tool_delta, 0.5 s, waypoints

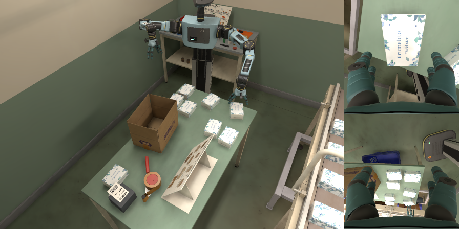R -204 987 1671, 6 98 -19, 57 13 81, 112, tips 19 -68 130, 19 68 130, -19 68 130, -19 -68 130. L 452 1231 1311, 0 100 1, -99 0 16, 112, tips 19 68 130, 19 -68 130, -19 -68 130, -19 68 130. Base. Camera 1338, -4 72 70, 100 6 0

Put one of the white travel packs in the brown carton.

R501500500500500500499m500500500r500500500 L502501526500501500500t500500500i500500500m500500500r500500500 B500500500
